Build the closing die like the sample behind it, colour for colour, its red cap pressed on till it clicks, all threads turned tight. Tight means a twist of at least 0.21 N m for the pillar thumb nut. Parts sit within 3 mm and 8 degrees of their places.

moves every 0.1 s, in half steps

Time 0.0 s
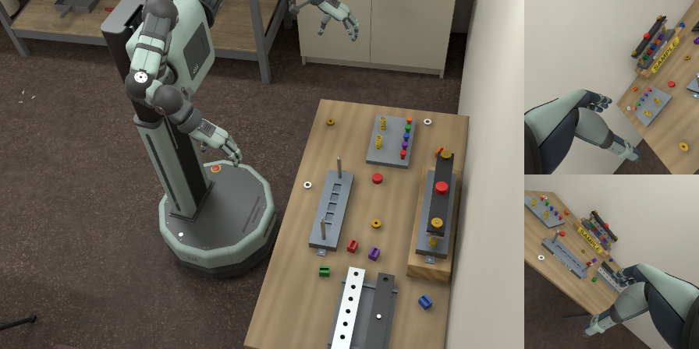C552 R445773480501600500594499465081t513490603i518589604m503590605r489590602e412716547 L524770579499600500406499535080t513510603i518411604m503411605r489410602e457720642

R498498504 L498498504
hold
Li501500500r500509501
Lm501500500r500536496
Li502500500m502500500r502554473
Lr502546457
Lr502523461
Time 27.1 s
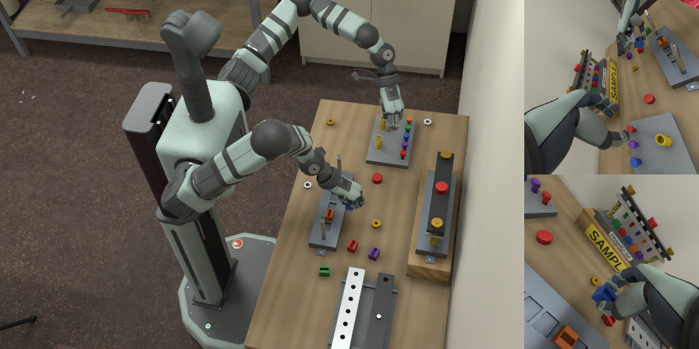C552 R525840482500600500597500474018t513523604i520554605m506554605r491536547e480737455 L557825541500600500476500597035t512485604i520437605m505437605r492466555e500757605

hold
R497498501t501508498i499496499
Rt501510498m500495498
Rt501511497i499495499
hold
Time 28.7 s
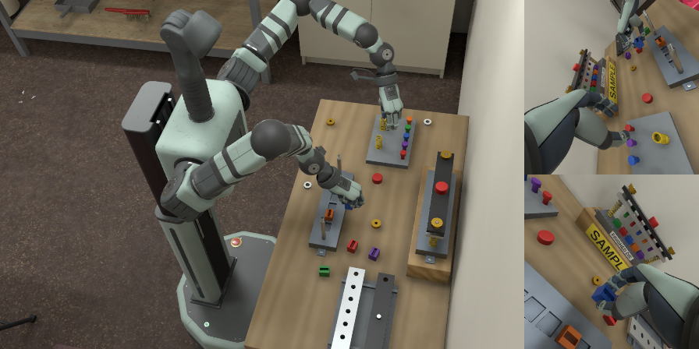C552 R523841484500600500596500473018t513523604i520554605m506554605r491536547e477737459 L556825544499600500476500597035t512485604i520437605m505437605r492466555e497757609

B466521500
B472518500
Ri499497499 B485510500
hold
Rt500509498i499496499
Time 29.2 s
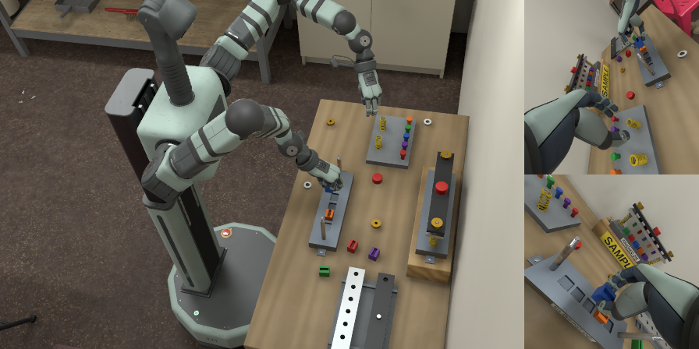C552 R512840497501600499596499473018t513523604i520554605m506554605r491536547e468738468 L544824557500600499475501597035t512485604i520437605m505437605r492466555e488757619

Rt500510498i499495499m499495498
hold
hold
Rt501509498
Rt501508498i500496499
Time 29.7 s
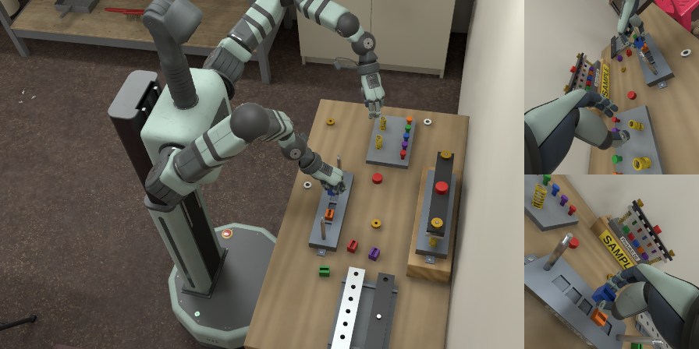C552 R513840495500600499596499473018t513523604i519554605m505554605r491536547e468737469 L545824556500600499475501597035t512485604i520437605m505437605r492466555e488757619

Rm500496499
Rt500507498i500497499
Rr500500501
R493512496t500506498
R492530489t500507498r500499501
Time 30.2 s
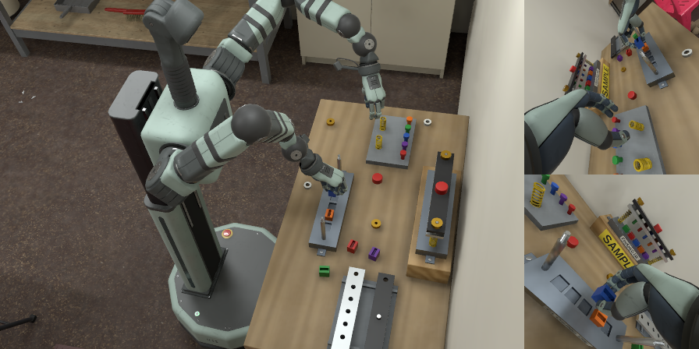C552 R513841494500600500596500473018t513523604i520554605m505554605r491536547e469738468 L546825555500600500476500597035t512485604i520437605m505437605r492466555e488757619

R495540484
R498538483t500509498i500496499m500496498
R499524488t500510498
Rm500495498r500501499
R496500500i499496499
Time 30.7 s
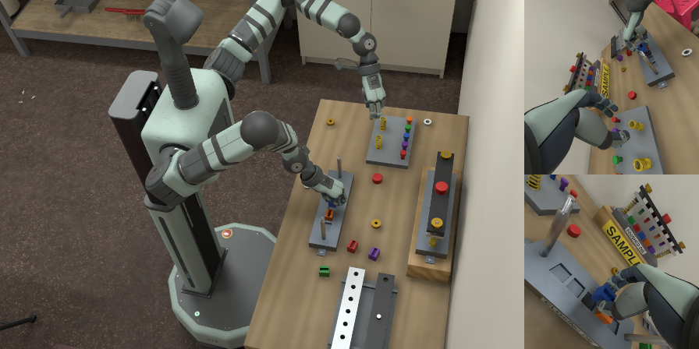C552 R513849491500600500596500473018t513523604i520554605m505554605r491536548e472743468 L546825555499600500476500597035t512485604i520437605m505437605r492466555e488757619

R496498500t501509498
hold
hold
R496502498506500501500
R496504500510498503500t500508498m500496498
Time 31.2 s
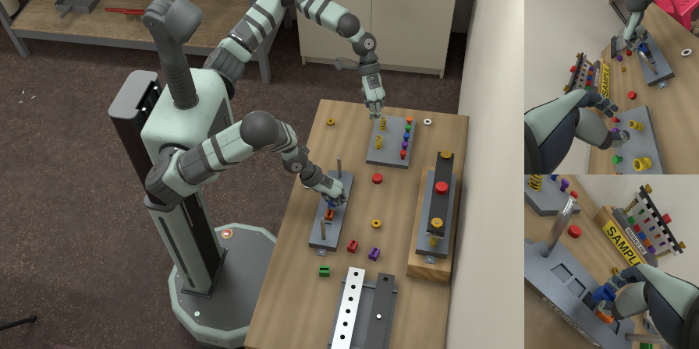C552 R513849492500600502596501473018t513523604i520554605m505554605r491537547e473743467 L546825555500600499476500597035t512485604i520437605m505437605r492466555e488757619

R494506499510496503500
R494506499510498503500
R496512500512498506500m500496499
R498516499514500507500
R499514497511500506500t500509498
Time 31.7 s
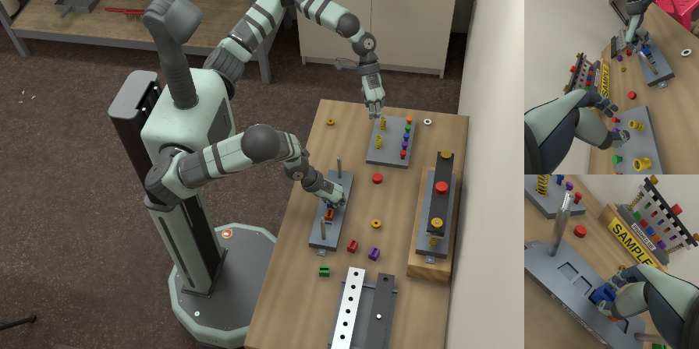C552 R512852492495599511597507475018t513523604i520554605m506554605r491537547e473746459 L546825555500600499476500597035t512485604i520437605m505437605r492466555e488757619

R497510496
R496506498t501508498
R496504500
R499502497
R502502492t500507498i500497499
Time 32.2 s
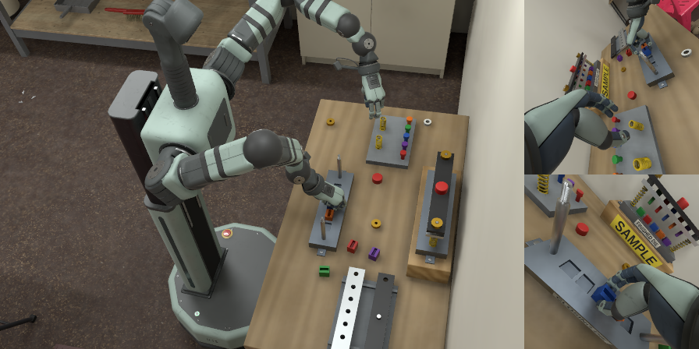C552 R512854492494599514597510476018t513523604i520554605m506554605r491537547e474747457 L546825555500600499476500597035t512485604i520437605m505437605r492466555e488757619

R502500492498500499500
R501500494495500497500
R498502499487500491500
R494506503481500488500t500510498i499497500
R493506505482500491500t500511497
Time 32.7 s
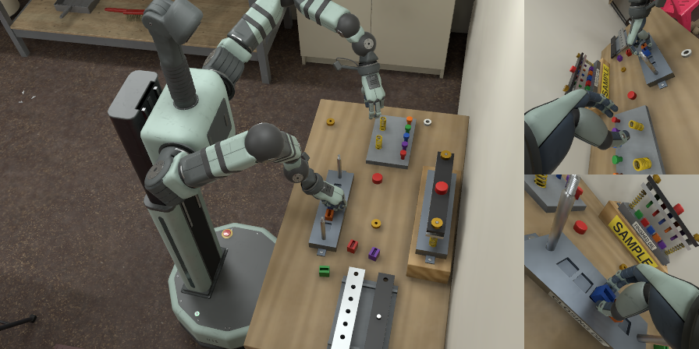C552 R512855491498600508597504476018t514522604i520553605m506553605r491537547e475748464 L546825555500600500476500597035t512485604i520437605m505437605r492466555e488757619

R495506504486500493500i499496499m499496498
R496506503t499509498
R495504502t499507498i500496499
hold
hold
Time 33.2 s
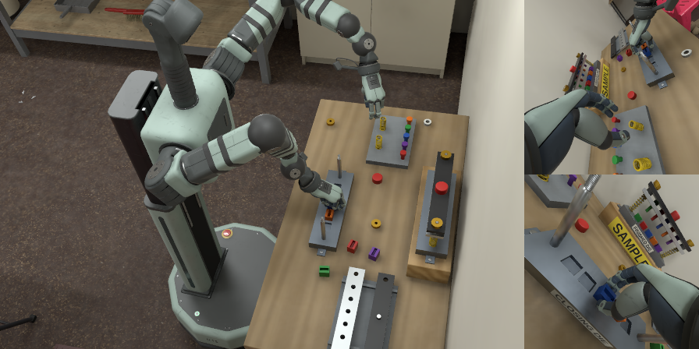C552 R512856492502600499597498475018t513524604i520554605m505554605r491537547e476749471 L546825555500600500476500597035t512485604i520437605m505437605r492466555e488757619

Rt500508498
Rt500509498i499495498
R496502500500500500500t500507499i499496499m500496499
Rt500502500i500499500m500499500
Rt500499500i500501500m500501500
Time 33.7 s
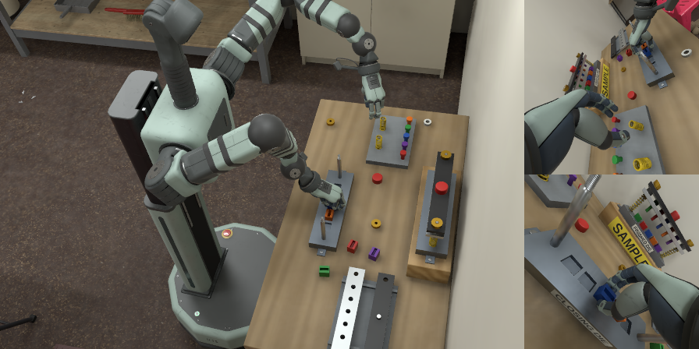C552 R512856492502600499597498475018t513524604i520555606m505554605r491537547e476749471 L546825555500600500476500597035t512485604i520437605m505437605r492466555e488757619

hold
Rt500498500i500501500
Rt500498500i500501500m500501500
Rt500496500i500503500m500503500
Rt500491501i500508500m500508500r500499502
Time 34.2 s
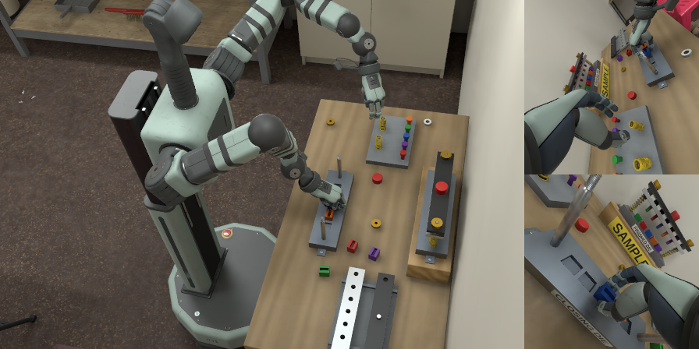C552 R512856492502600499597498475021t513523604i520557606m505557605r491537547e476749471 L546825555500600500476500597035t512485604i520437605m505437605r492466555e488757619

Rt499488501i500507500r500498505
Rt499488501r500498505
Rt499488500r500498506
hold
R496498500t500492500
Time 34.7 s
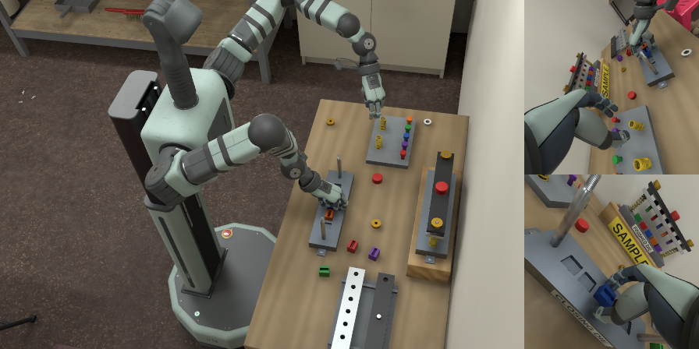C552 R512856492502600499597498475040t513512604i520564606m505564605r491534554e476749471 L546825555500600500476500597035t512485604i520437605m505437605r492466555e488757619

R496480500500498500500t500495500
R499458497500494500500t500501501r500500501
R505446487500482500500t500506501
R511446474500470500500t500507500
R515456463500466500500t500506500
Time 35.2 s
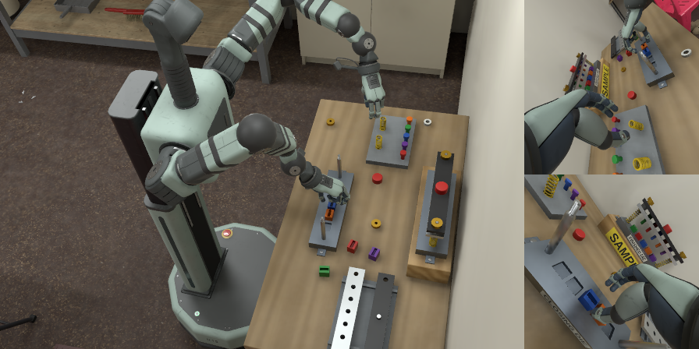C552 R513846490502600499599498488040t513512605i520564606m505564605r491533555e470741461 L546825555500600499476500597035t512485604i520437605m505437605r492466555e488757619

R519468456502466501500
R518480453502464501500e473504400
R516486452500464500500e474512407
R514492451498464499500e473516418
R512496450500464500500
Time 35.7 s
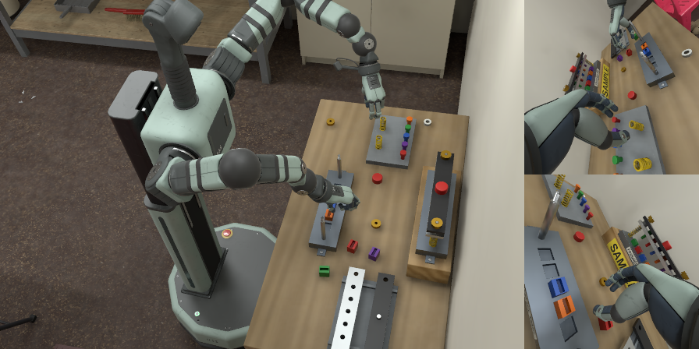C552 R518841479502600500598498518036t513515605i520564606m505564605r491533555e462740437 L546825555500600500476500597035t512485604i520437605m505437605r492466555e488757619

R508500450499464502500
R503500450499464502500
R499502450500464500500
R496506451501464498500
R491508452500464500500
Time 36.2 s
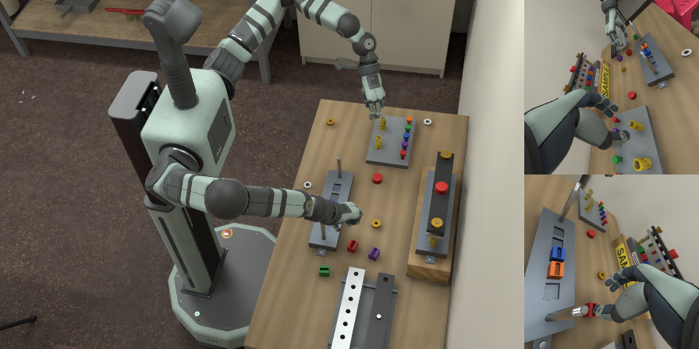C552 R520841464501600501585498553036t513515605i520564606m505564605r491533555e455745422 L546825555500600499476500597035t512485604i520437605m505437605r492466555e488757619

R487508455500464500500
R485510456500464500500
R481512459497464501500
R476514459497464501500
R473514461500464500500
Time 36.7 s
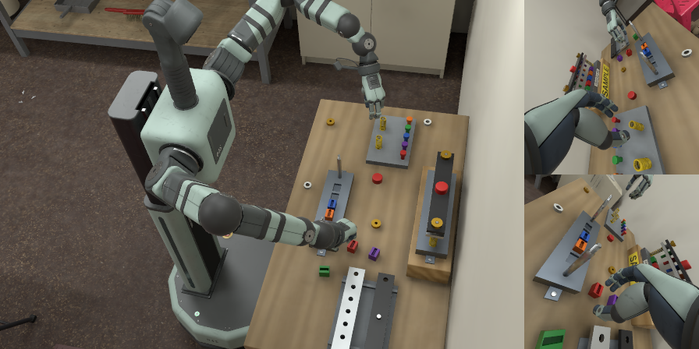C552 R516844452500600500561500579036t513515605i520564606m505564605r491533555e452749416 L546825555500600500476500597035t512485604i520437605m505437605r492466555e488757619

R471514465500466500500
R468516466500466500500
R467518467500464500500
R468518470500464500500
R470518475499466502500
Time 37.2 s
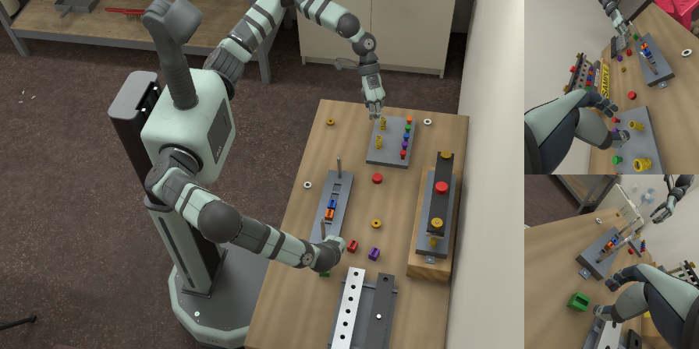C552 R508849443500600501531499595036t513515605i520564606m505564605r491533555e451752414 L546825555500600500476500597035t512485604i520437605m505437605r492466555e488757619

R472518481499468502500
R480514490500476500500
R489508494500484500500
R495504497
R497502501500498500500
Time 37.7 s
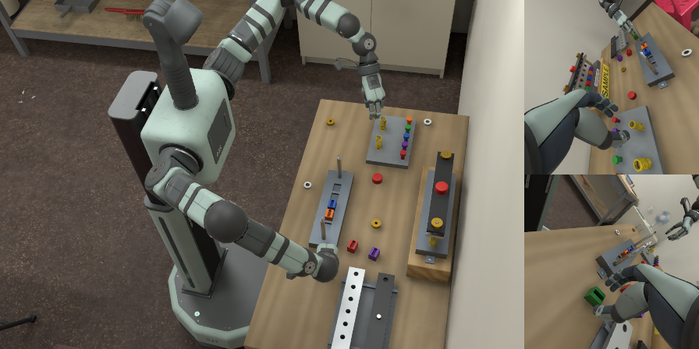C552 R504852440500600500512500599036t513515605i520564606m505564605r491533555e454754415 L546825555500600500476500597035t512485604i520437605m505437605r492466555e488757619

hold
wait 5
R499498502
hold
hold
hold
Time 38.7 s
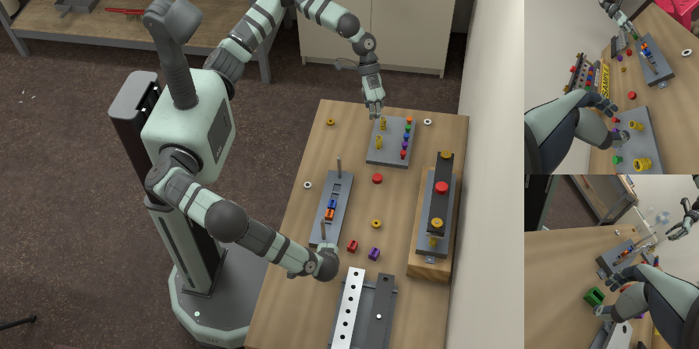C552 R504852440500600501512500599036t513515605i520564606m505564605r491533555e454754415 L546825555500600500476500597035t512485604i520437605m505437605r492466555e488757619

R497516505498498499500
R499532511498496499500
R500536509
R499530502
R498516499
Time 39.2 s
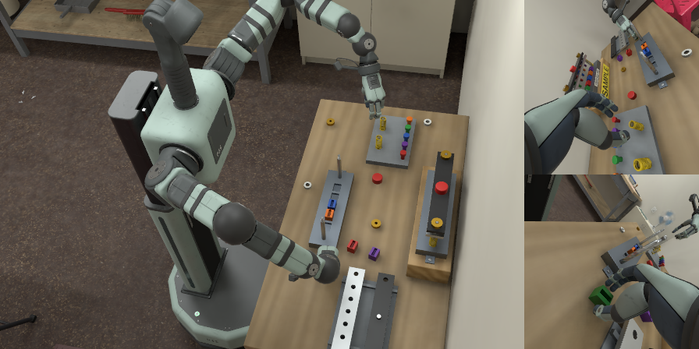C552 R505860442500600500510500599036t513515605i520564606m505564605r491533555e458759416 L546825555500600500476500597035t512485604i520437605m505437605r492466555e488757619

hold
hold
hold
hold
Rt500502500i500498500m500498500
Rt500505500i500494500m500495500
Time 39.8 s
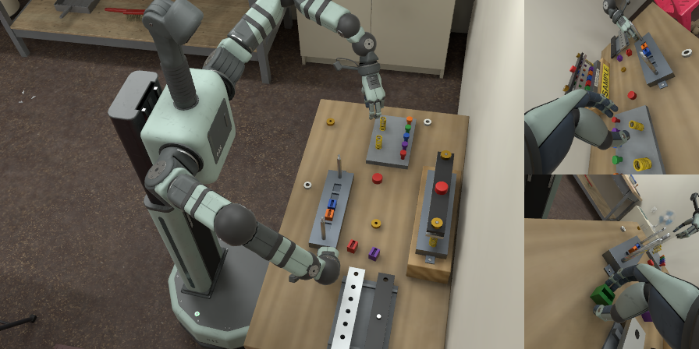C552 R505860442500600500510500599035t513516605i520563606m505563605r491533555e458759416 L546825555500600500476500597035t512485604i520437605m505437605r492466555e488757619

hold
Rt500505500i500494500m500495500
Rt500505500i500495500m500495500
Rt500505500i500496500m500495500
Rt500504499i500497499m500498499
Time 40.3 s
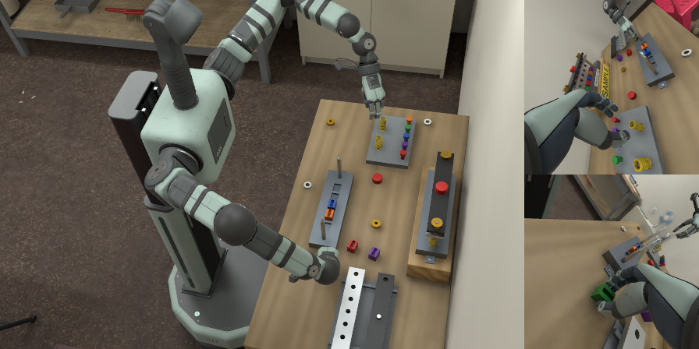C552 R505860442500600500510500599020t513522605i520555606m505555606r491533555e458759416 L546825555500600500476500597035t512485604i520437605m505437605r492466555e488757619

Rt500509497i499495498m500496498r500501498
R497496501t501513496i499493498m500494498r500500497
R497482501500506500500t501513496m500494498
R499466502500512500500i499493498r500500498e479482489
R506460510500522500500t501513497m500494498r500500498
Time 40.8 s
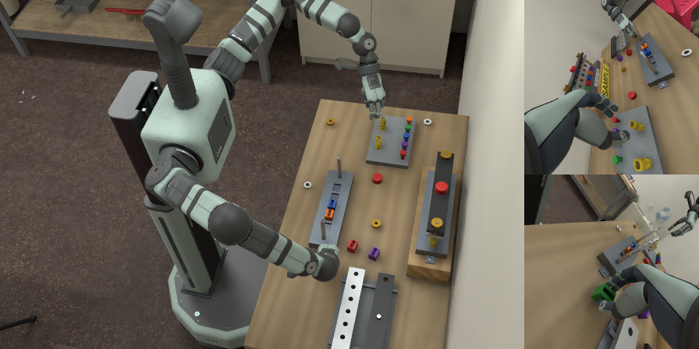C552 R505857442500600500515500599018t513524604i520554605m505555605r491534553e456757415 L546825555500600500476500597035t512485604i520437605m505437605r492466555e488757619

R516462517500532500500t501512497r500500498
R525470526500534500500r500500498
R532478534500534500500t501511497m500495498r500500498
R533486540500536500500i500494499r500501498
R535488545501536498500t501510498i500495499m500496499r500501498
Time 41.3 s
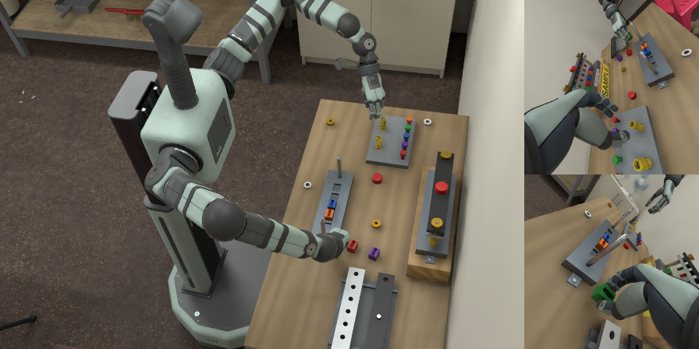C552 R513849451500600500548500588018t513524604i520554605m505554605r491534549e453753415 L546825555500600500476500597035t512485604i520437605m505437605r492466555e488757619

R533490549501536498500t501509498r500501498
R530490551500534500500
R526492554500534500500t501507498i499496499m500497499r500501499
R522494558500536500500t501506499i499497499
R519494559500536500500t501505499m500498499
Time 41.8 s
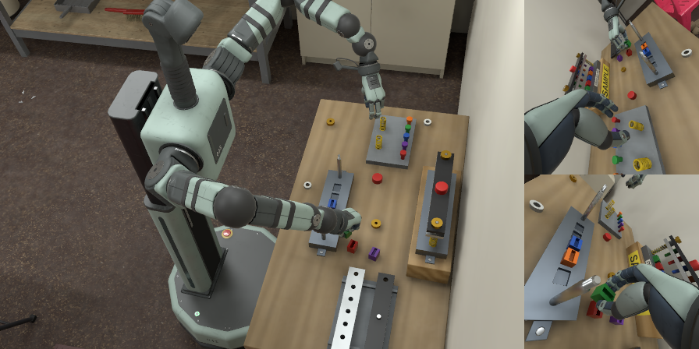C552 R521847466499600500575501566018t513523605i520554605m506555605r491536547e459751422 L546825555500600500476500597035t512485604i520437605m505437605r492466555e488757619

R514494559501534498500t501505499r500500501
R509496561501534498500
R505496564500536500500
R501496564500536500500r500500501
R498496564500536500500t501506498
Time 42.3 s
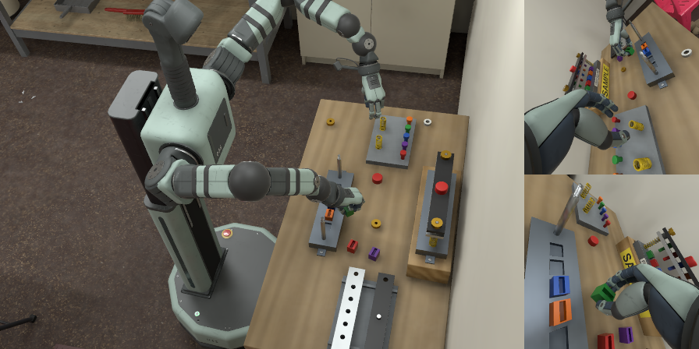C552 R524847484499600500593500538019t513523605i520554605m506555605r491536549e467747436 L546825555500600500476500597035t512485604i520437605m505437605r492466555e488757619

R491496565500536500500e529496571
R487498563501536498500
R484500561501536498500t501509498i500496499m499496499r500500499
R482500561500536500500t501511497i499494498m499495498
R482500556500536500500
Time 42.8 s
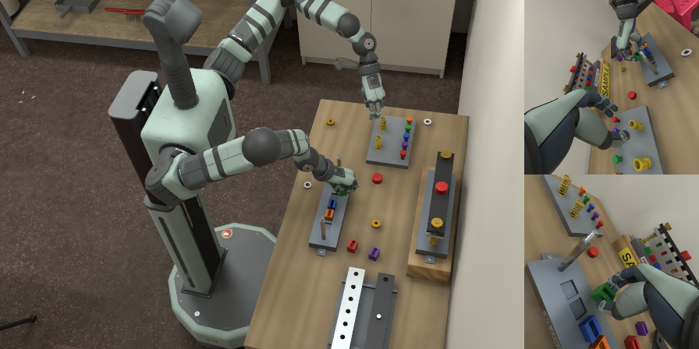C552 R520847501500600500600500505018t513524604i520554605m505554605r491536548e474746458 L546825555500600500476500597035t512485604i520437605m505437605r492466555e488757619

R481504551500536500500t501511497m500495498r500501499
R482508540500534500500
R484512526502532501500t501512497i500494498e513528549
R489512512502526501500e514532525
R495510502501518498500e511526513
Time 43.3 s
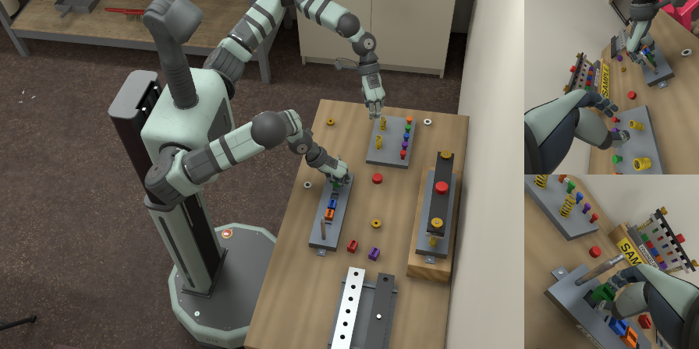C552 R517850509499600500598501478018t513524604i520554605m505554605r491537547e477751474 L546825555500600499476500597035t512485604i520437605m505437605r492466555e488757619

R498506499i499494499e508518506
R498502499500502500500
hold
hold
R496498498t500510497
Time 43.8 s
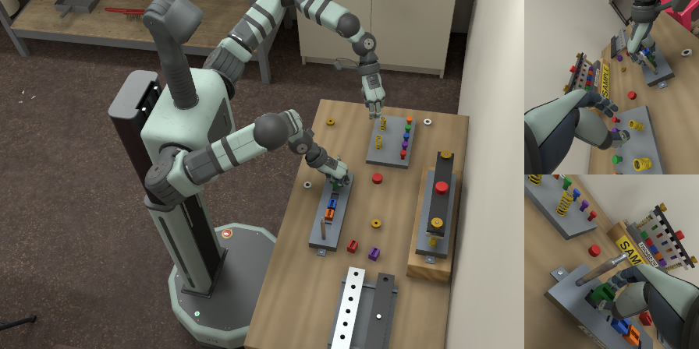C552 R517851509500600500597500474018t513524604i520554605m505554605r491537547e477753475 L546825555500600500476500597035t512485604i520437605m505437605r492466555e488757619

Rt500509498m500496499
Ri499495499
Rt501508498
Rm500497499
Rt501507499i500496499
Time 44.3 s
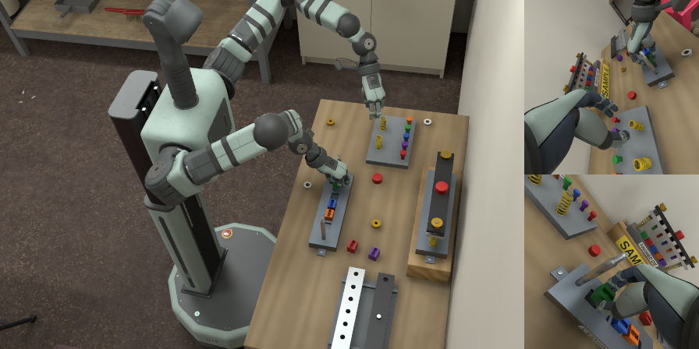C552 R517851509500600500597500474018t513524604i520554606m505555605r491537547e477753475 L546825555500600500476500597035t512485604i520437605m505437605r492466555e488757619

Rt501506499
Ri500497499m500498499r500499500
Rt500505499r500499501
Rt500504499i499498499m500499499r500499502
hold
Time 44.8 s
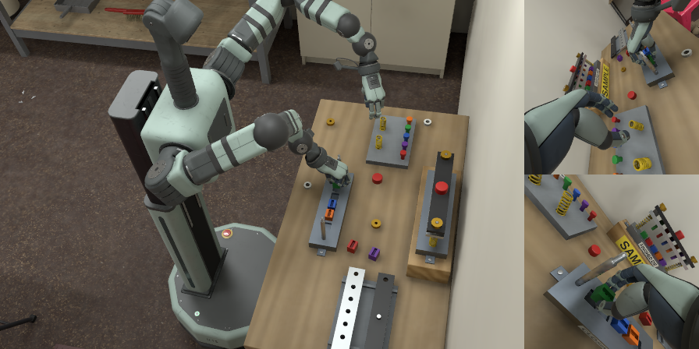C552 R517851509500600500597500474019t513523605i520554605m505555605r491535549e477753475 L546825555500600500476500597035t512485604i520437605m505437605r492466555e488757619

Rr500499502
R497500496504502502500t501507498i500496499m500497499
R497500496510502503500t501509498i500495499m500496499r500500499
R497502496513502505500t501510498
R498504495513504505500
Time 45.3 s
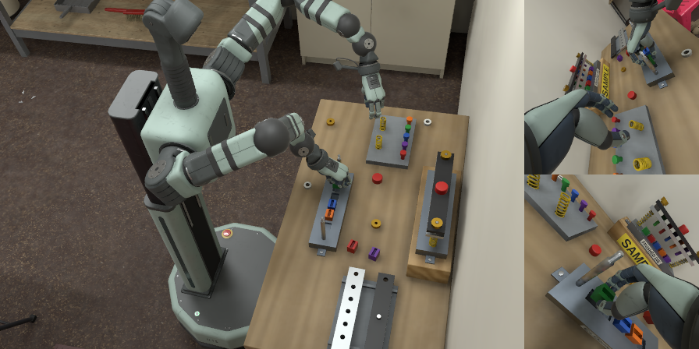C552 R517851509497600508596505473018t513524604i520554605m506555605r491535549e478753471 L546825555500600499476500597035t512485604i520437605m505437605r492466555e488757619

R498506495515502506500m499496499r500501498
R499508497516500508500t501508498
R499508497512500506500t501506498i499496499m499497499
R498508499507500504500t501505499i499497499m500498499r500500501
R496506498502500501500t501504499
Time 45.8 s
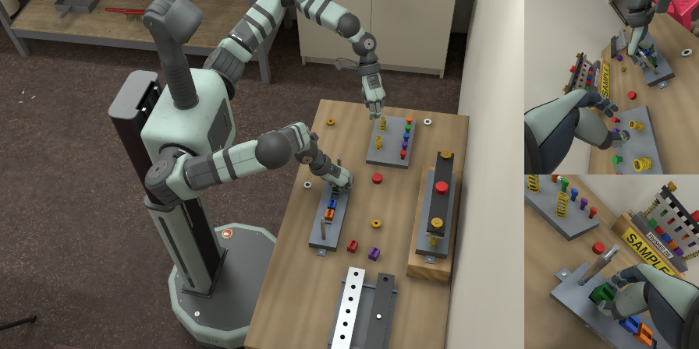C552 R517854509492598518595513473019t513523605i520554605m505555605r491536548e479755463 L546825555500600500476500597035t512485604i520437605m505437605r492466555e488757619

R498506499t501505499r500499502
R498504499t500507498i500496499
R500502496t500508498m500497499
R499500493498500499500r500500499
R500500491496500498500t501508498i499495499r500501499
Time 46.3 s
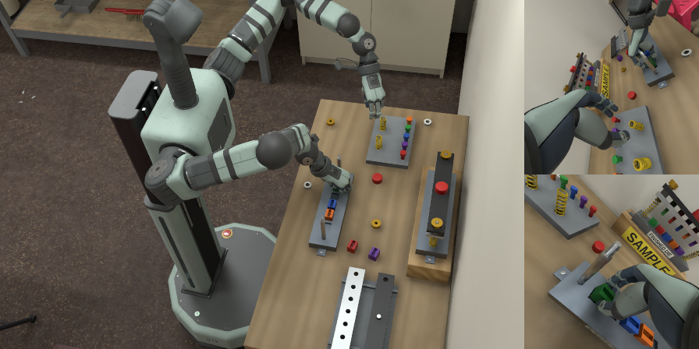C552 R517855508492598517596512473018t513523604i521554605m505554605r491535549e479756463 L546825555500600499476500597035t512485604i520437605m505437605r492466555e488757619

R500500496492500494500r500501498
R497504501483500489500t500509498i499496499
R495506502480500490500
R495506504484500492500e505516539
R496504503490500493500
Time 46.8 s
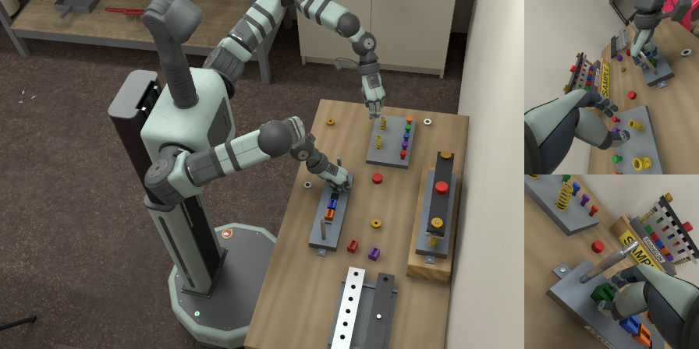C552 R517856509499600505596502472018t514523605i520553605m505554605r491536547e479757472 L546825555500600499476500597035t512485604i520437605m505437605r492466555e488757619

R496504500e506520505
R496504500498502499500t500508498m500499500e506518497
Rr500500501
R496500500500500500500i500497499
Rt500507498
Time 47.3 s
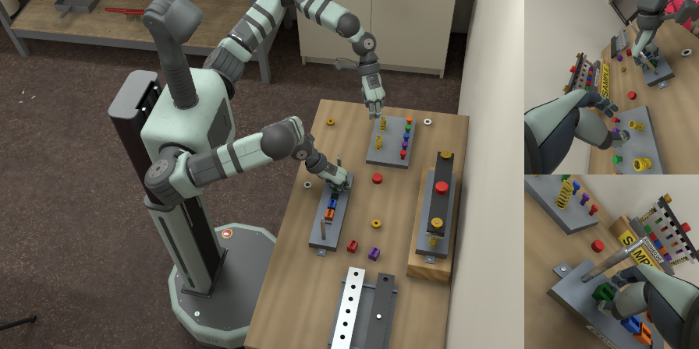C552 R517856509501600503596500472018t513523604i520554605m505555605r491536548e480760473 L546825555500600499476500597035t512485604i520437605m505437605r492466555e488757619

hold
Rt500503500i499498500m500499500
Rt500500501i499500500m500499500
Rt500499500m500501500
Ri500501500
Rt500499500i500501500m500502500
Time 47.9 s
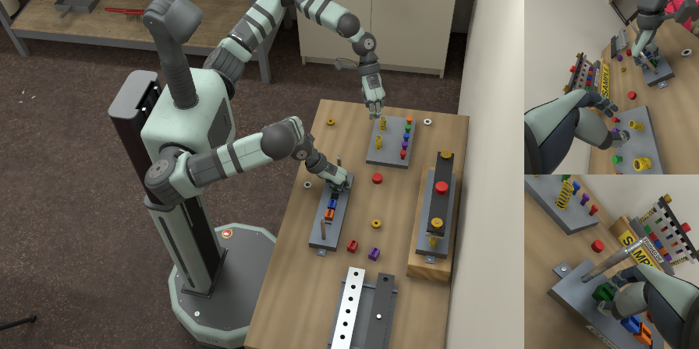C552 R517856509501600503596500472020t513522605i520555606m505555605r491536548e480760473 L546825555500600500476500597035t512485604i520437605m505437605r492466555e488757619

Rt500498500i500502500m500502500
Rt500494500i500506500m500506500
Rt500490500i500510500m500509500r500499503
Rt499490499i500511499m500510500r500499504
Rt499492499m500508500r500499505
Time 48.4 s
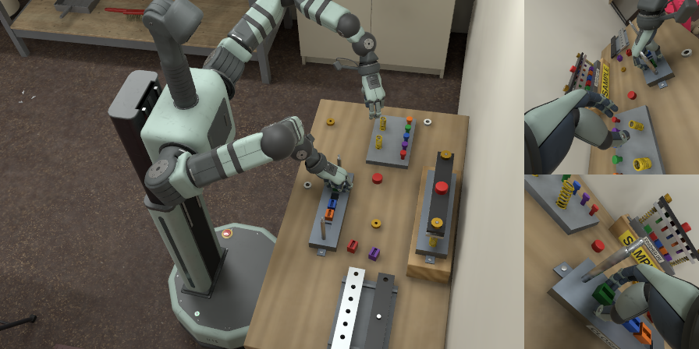C552 R517856509501600503596500472036t513515604i520564605m505563605r491535550e480760473 L546825555500600499476500597035t512485604i520437605m505437605r492466555e488757619

Rt499497499i500503499r500499504
Rt500502500i500498500r500499504
R499500497i500497501
Rt500503501i500497501m500501501
Rm500500501
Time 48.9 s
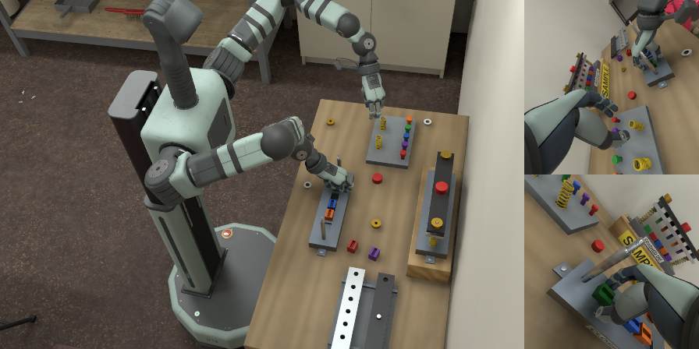C552 R517857509501600503596500472039t513514604i520565605m505567605r491534555e480760473 L546825555500600499476500597035t512485604i520437605m505437605r492466555e488757619

hold
Rt500504499i500497499m500499500
Rt500510498i500495499m500496499r500500498
Rt501513498i499494499m500494499
Rt500497501i500502501m500498501r500500501
Rm500500501r500500501
